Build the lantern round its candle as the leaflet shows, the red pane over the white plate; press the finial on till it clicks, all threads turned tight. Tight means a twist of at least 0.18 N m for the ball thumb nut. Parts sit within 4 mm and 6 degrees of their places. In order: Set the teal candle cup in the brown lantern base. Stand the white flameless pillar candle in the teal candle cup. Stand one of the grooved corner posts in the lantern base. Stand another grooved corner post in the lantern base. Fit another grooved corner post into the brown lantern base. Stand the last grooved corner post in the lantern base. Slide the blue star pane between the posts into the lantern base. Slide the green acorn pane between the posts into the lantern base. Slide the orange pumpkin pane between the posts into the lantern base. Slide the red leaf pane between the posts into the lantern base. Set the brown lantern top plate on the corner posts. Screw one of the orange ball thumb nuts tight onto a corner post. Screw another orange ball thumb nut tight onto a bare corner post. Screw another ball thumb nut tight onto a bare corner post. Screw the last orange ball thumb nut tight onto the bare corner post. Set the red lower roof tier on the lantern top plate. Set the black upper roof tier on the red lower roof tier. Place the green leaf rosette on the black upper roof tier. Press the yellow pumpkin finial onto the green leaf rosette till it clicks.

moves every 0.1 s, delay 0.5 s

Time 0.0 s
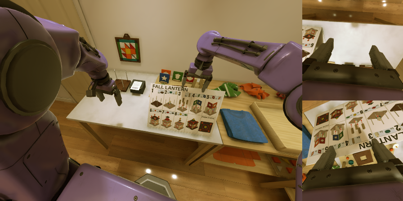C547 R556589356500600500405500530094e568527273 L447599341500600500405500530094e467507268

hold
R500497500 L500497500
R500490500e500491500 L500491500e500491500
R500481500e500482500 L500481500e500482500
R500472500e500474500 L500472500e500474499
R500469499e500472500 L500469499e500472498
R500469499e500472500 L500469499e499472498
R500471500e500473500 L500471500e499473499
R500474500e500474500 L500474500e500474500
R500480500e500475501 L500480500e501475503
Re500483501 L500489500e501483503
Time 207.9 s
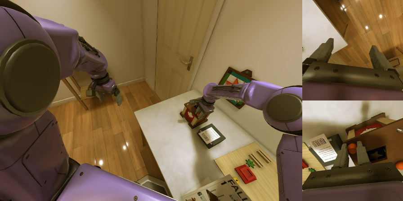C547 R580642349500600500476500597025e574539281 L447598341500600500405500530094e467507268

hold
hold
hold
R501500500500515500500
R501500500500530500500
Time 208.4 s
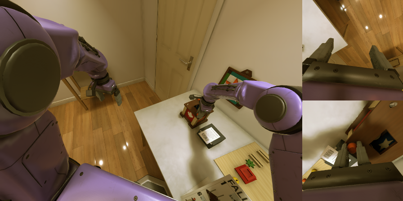C547 R580642349500600500526500597023e569538282 L447598341500600500405500530094e467507268

R500500500500542500500
R500500501500542500500
R500500501500531499500
hold
hold
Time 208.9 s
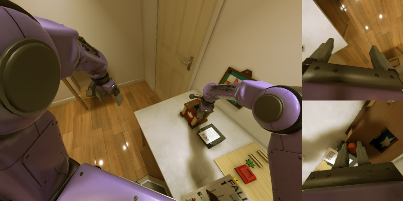C547 R580642349500600500535500594023e568538282 L447598341500600500405500530094e467507268

R501500501501502500500
hold
hold
hold
R501500502500500500517
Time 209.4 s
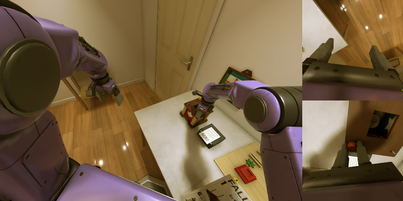C547 R580642349500600499572500569025e564539283 L447598341500600500405500530094e467507268

hold
hold
hold
hold
hold
hold
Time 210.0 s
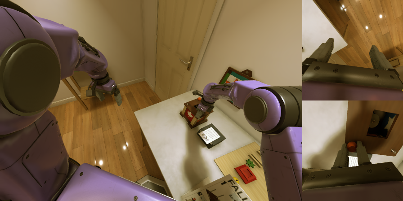C547 R580642349500600500573500569035e564539282 L447598341500600500405500530094e467507268

R500484499
R503470496500499500500
R513470477500494500500
R524483455500488500500e516464473
R533500437500483500500
